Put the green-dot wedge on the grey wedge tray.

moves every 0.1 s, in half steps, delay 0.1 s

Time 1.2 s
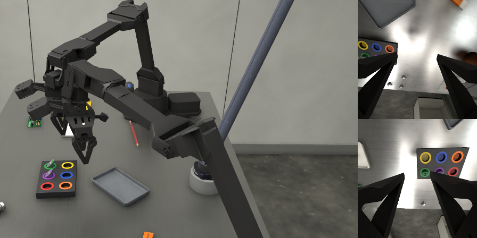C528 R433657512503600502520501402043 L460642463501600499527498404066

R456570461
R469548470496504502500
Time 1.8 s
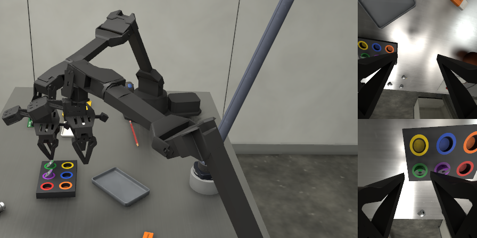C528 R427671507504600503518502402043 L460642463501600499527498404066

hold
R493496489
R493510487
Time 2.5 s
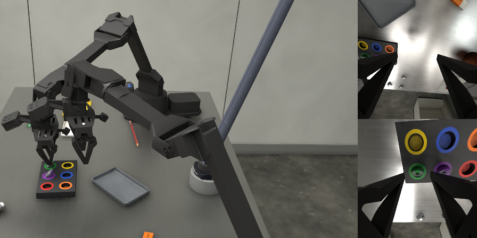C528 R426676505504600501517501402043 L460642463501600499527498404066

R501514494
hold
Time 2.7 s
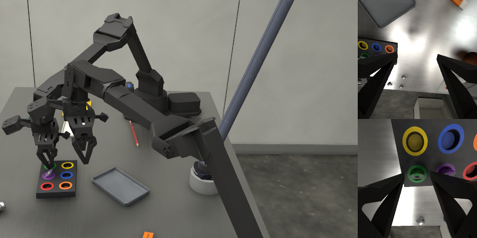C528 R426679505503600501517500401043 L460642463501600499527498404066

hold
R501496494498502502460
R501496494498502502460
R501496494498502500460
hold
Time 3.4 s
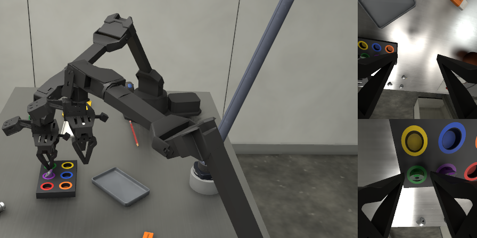C528 R426679505503600501516500401043 L460642463501600499527498404066

R503496494498500502463
R503496492
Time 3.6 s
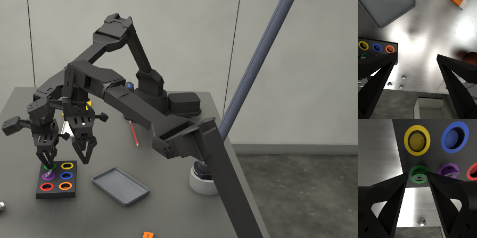C528 R426679506504600501516500401028 L460642463501600499527498404066

hold
hold
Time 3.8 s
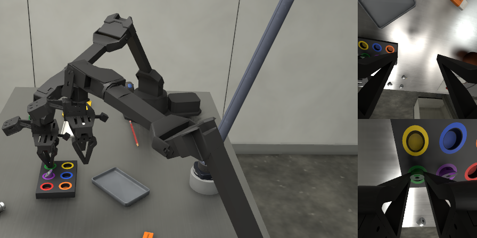C528 R426679505504600501516500401021 L460642463501600499527498404066

hold
R501492494
R500484496
R500468496
R500446496
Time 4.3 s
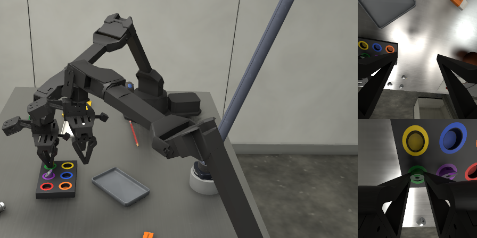C528 R426679505503600501516500401021 L460642463501600499527498404066

R503416494
R505382491
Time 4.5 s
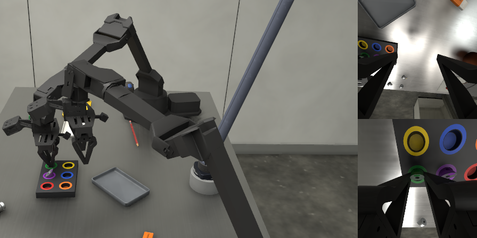C528 R427678506505600503516502401021 L460642463501600499527498404066

R528368483
R563372475
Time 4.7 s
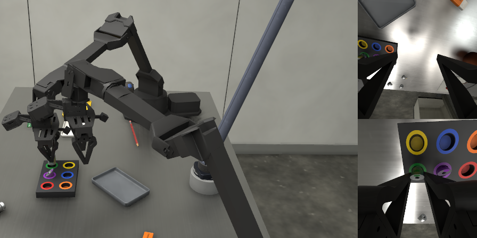C528 R427672506505600504516503401021 L460642463501600499527498404066

R600400467
R627428465
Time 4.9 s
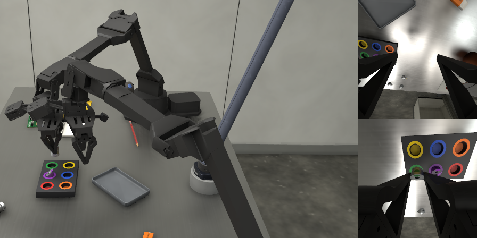C528 R432665505505600503515503401021 L460642463501600499527498404066

R639454466
R640470470494496503500
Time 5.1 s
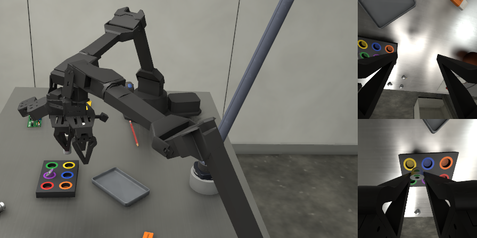C528 R442662502504600503515503401021 L460642463501600499527498404066

R630488471
R622508472494498503500
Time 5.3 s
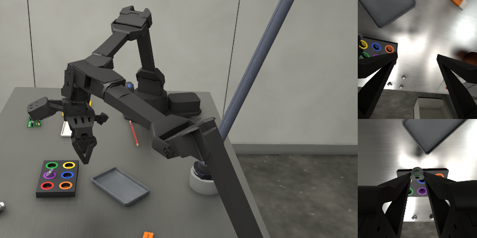C528 R454662500504600504516503401021 L460642463501600499527498404066

R600528475494498503500
R571544482
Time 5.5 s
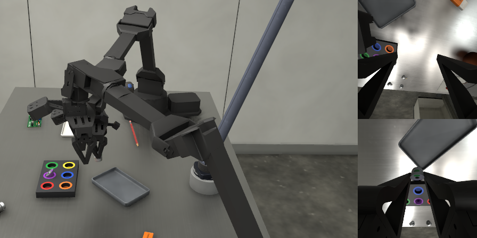C528 R463665498503600504516503401021 L460642463501600499527498404066

R540546489
R515542494
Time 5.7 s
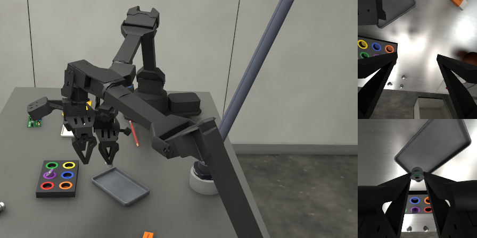C528 R470668497503600502517502402021 L460642463501600499527498404066

R504528496498500502500
hold
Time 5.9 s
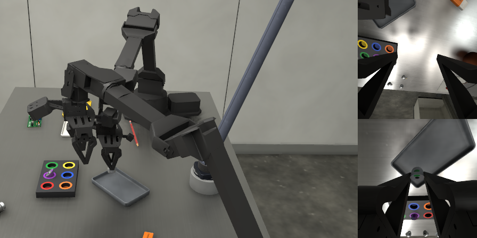C528 R470672497503600502517502401021 L460642463501600499527498404066

hold
hold
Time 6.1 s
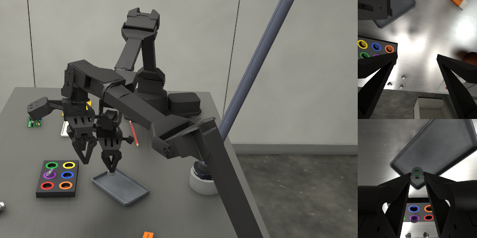C528 R470673497502600502517502402021 L460642463501600499527498404066

R500496496
R500506496
R498518496498500502500
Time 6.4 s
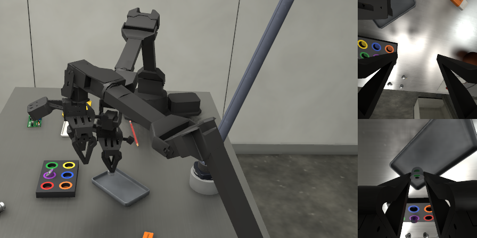C528 R471674497502600502517502402021 L460642463501600499527498404066

R496530498
R496532498
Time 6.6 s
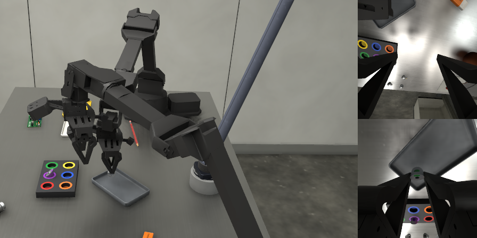C528 R470675497502600502517502402021 L460642463501600499527498404066

R496526498
R496518498
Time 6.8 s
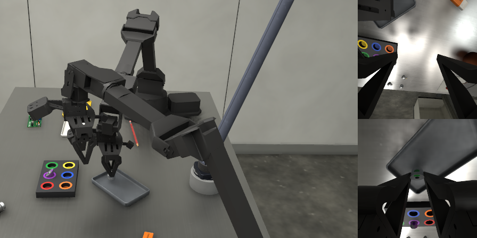C528 R470678497502600502517502402021 L460642463501600499527498404066

hold
hold
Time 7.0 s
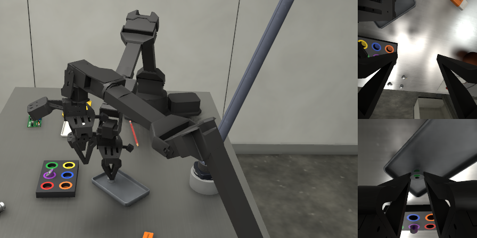C528 R470680497502600502517502402021 L460642463501600499527498404066

hold
R499484492496500502500
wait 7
R499484492496500502521
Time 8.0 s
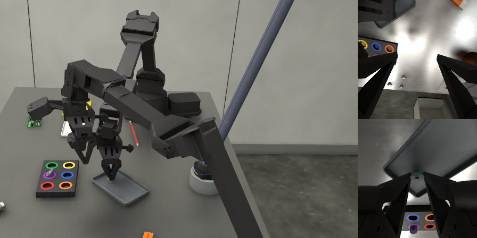C528 R470680497502600502517502402021 L460642463501600499527498404066

hold
hold
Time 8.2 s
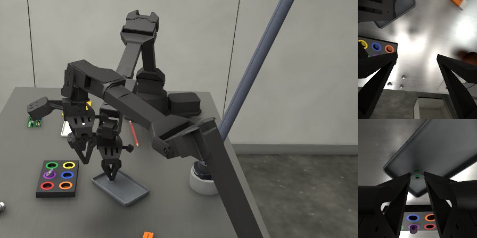C528 R470680497502600502517502402027 L460642463501600499527498404066

hold
R499482494
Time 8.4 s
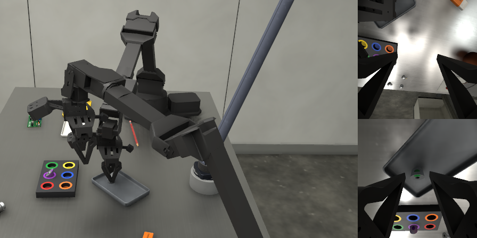C528 R470680497502600502517502402042 L460642463501600499527498404066

R498474496498500502500
R498458498
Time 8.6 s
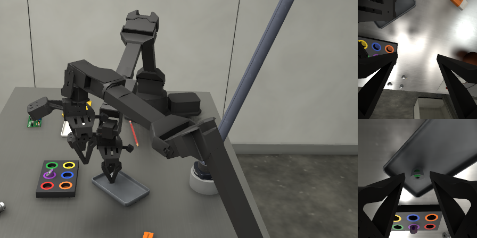C528 R470680497502600502517502402042 L460642463501600499527498404066

R498418500
R500376502
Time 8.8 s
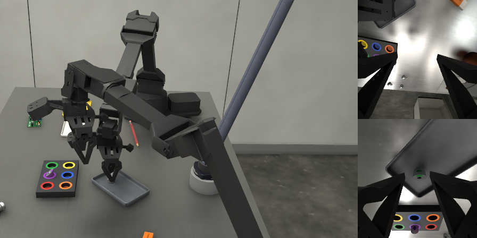C528 R470680498502600504517504402042 L460642463501600499527498404066

R502344514
R507344529
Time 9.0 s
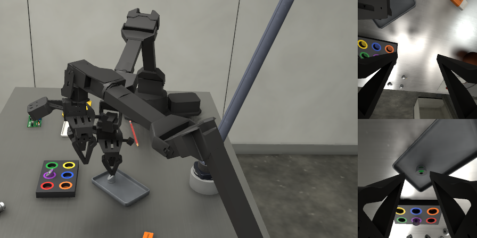C528 R471672499502600505518505402042 L460642463501600499527498404066

R508374537
R508408535
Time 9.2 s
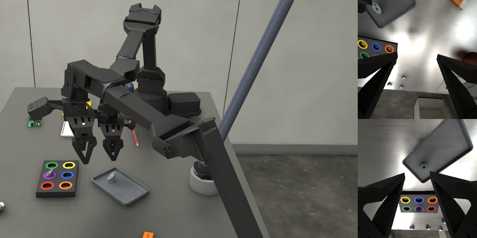C528 R471662501502600504517504402042 L460642463501600499527498404066

R505444525
hold
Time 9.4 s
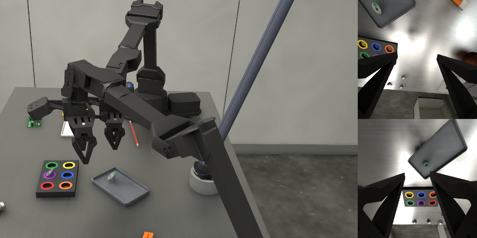C528 R472657504502600503517503402042 L460642463501600499527498404066

hold
hold
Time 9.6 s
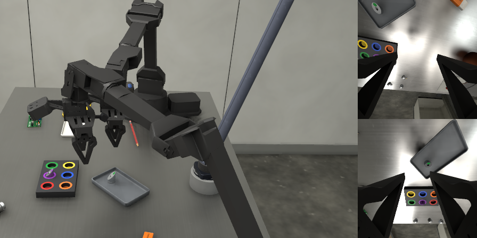C528 R472656505502600503517503402042 L460642463501600499527498404066

hold
hold
